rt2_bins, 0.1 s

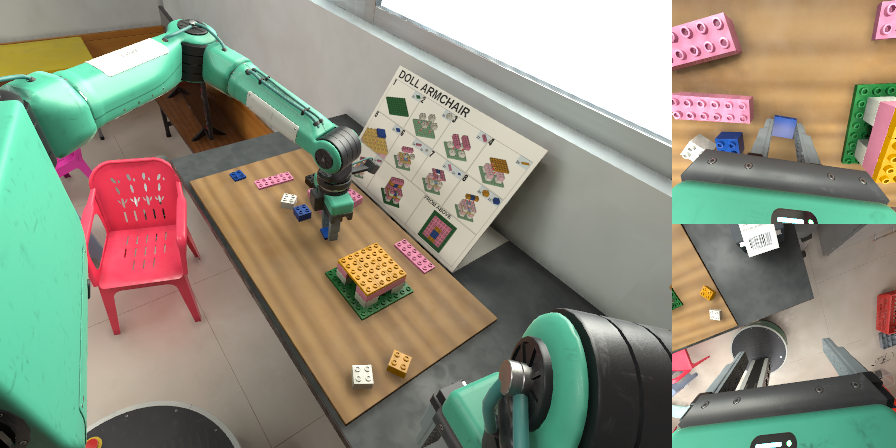R 443 -334 268, 0 0 -100, 0 -100 0, 110. L 569 221 25, 1 1 -100, -4 -100 -1, 31. Base. Camera 288 -346 642, 34 64 -69, 92 -39 8

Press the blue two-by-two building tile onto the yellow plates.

0 128 128 128 128 128 128 0 128 128 133 128 128 128 206 128 128 128
